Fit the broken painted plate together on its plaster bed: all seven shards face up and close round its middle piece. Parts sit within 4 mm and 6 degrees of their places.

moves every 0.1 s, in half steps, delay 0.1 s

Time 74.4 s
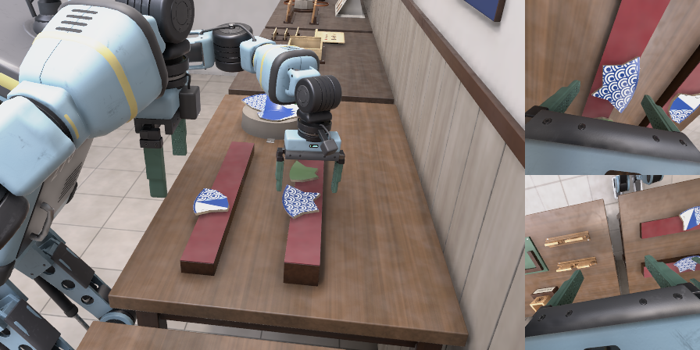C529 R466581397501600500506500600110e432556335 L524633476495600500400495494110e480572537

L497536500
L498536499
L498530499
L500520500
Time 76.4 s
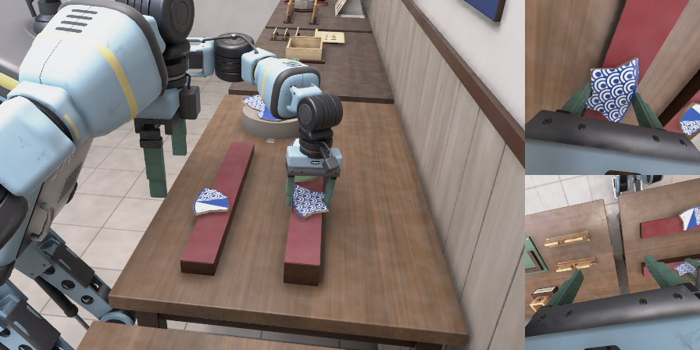C529 R466581397501600500506500600110e432556335 L525642477495600500400495494073e481577537

L479462570
L472464595498498503500
L467472608
L464478616499500504500
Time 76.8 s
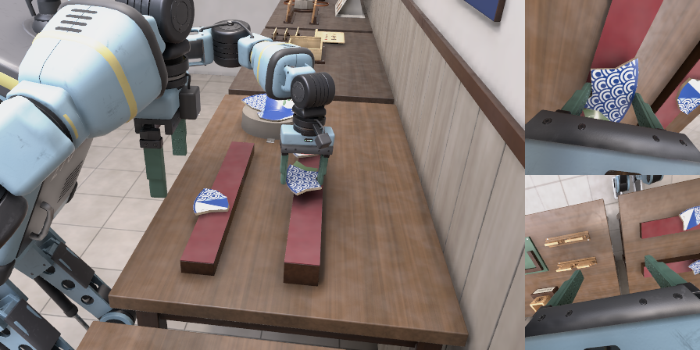C529 R466581397501600500506500600110e432556335 L520633493494600499400494493073e476572557

L462484617499500504500e452488602
L464488619499500504500
L464488619499500504500
L463494620499500504500
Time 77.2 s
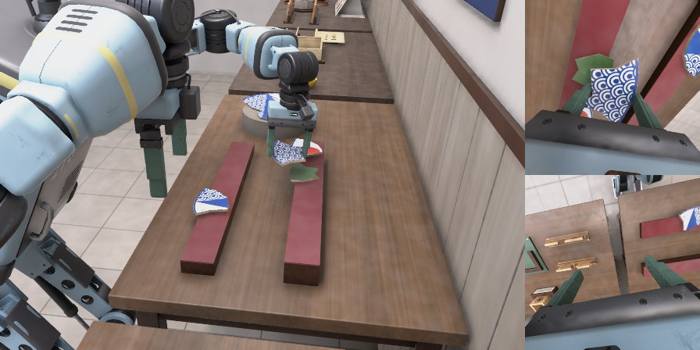C529 R466581397501600500506500600110e432556335 L512630518492600498401492493073e464571579

L463494620
L464496619500500503500e427504572
L464498619499500504500e426504564
L464500619e422508559
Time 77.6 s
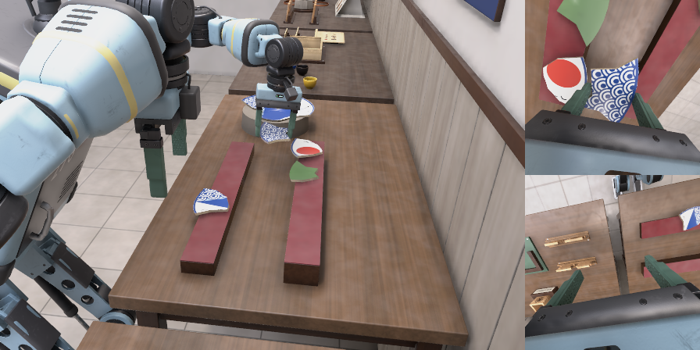C529 R466581398501600500506500600110e432556335 L504629544490599497401489493073e448572595

L464502619499500504500e422508551
L464502619e427508542
L464504619500498503500
L466506620500498503500
